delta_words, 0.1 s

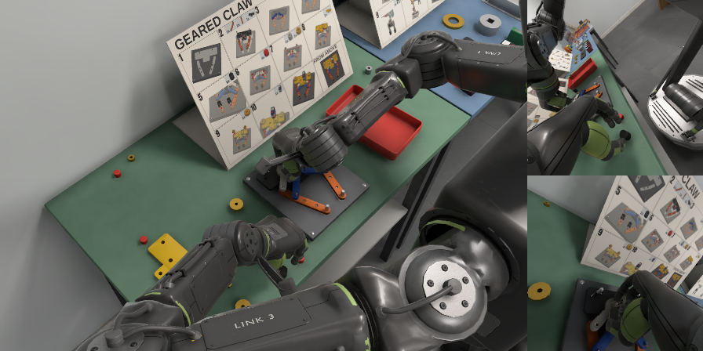R 46 886 629, -3 100 1, -36 -2 93, 3, tips 17 33 106, 18 59 109, 7 45 63, -10 43 55, -22 42 51. L 40 870 406, 1 100 -1, -71 0 -70, 25, tips 15 -26 125, 23 -67 125, 6 -67 125, -10 -40 66, -21 -39 60. Base. Camera 915, 0 82 57, 100 0 0

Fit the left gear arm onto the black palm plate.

R near 1 tipaway 0 close 3t500501499i501497498m500500500r500500500l501499501 L down 7 near 1 open 1t500500500i500500500m500500500r500499500l500500500 B500500500
